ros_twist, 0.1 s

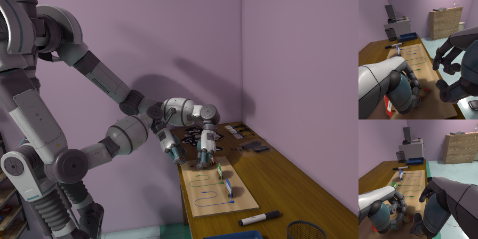R 551 52 50, 58 1 -81, -4 -100 -4, 21, tips 24 29 133, 25 87 135, 9 55 93. L 608 60 8, -37 -9 -92, -27 96 1, 0, tips 21 -50 132, 28 -65 137, 9 -56 79. Base. Camera 622 -949 535, -8 96 -28, 99 6 -8

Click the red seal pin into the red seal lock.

right_twist: {linear: {x: -0.010, y: -0.003, z: 0.013}, angular: {x: 0.00, y: 0.00, z: 0.00}}
right_gripper: {position: 0.021}
right_thumb: {thumb_x: 0.000, thumb_y: 0.000, thumb_z: 0.000}
right_index: {index_x: 0.000, index_y: 0.000, index_z: 0.000}
right_middle: {middle_x: 0.000, middle_y: 0.000, middle_z: 0.000}
left_twist: {linear: {x: 0.000, y: 0.000, z: 0.000}, angular: {x: 0.00, y: 0.00, z: 0.00}}
left_gripper: {position: 0.000}
left_thumb: {thumb_x: 0.000, thumb_y: 0.000, thumb_z: 0.000}
left_index: {index_x: 0.000, index_y: 0.000, index_z: 0.000}
left_middle: {middle_x: 0.000, middle_y: 0.000, middle_z: 0.000}
cmd_vel: {linear: {x: 0.000, y: 0.000}, angular: {z: 0.00}}
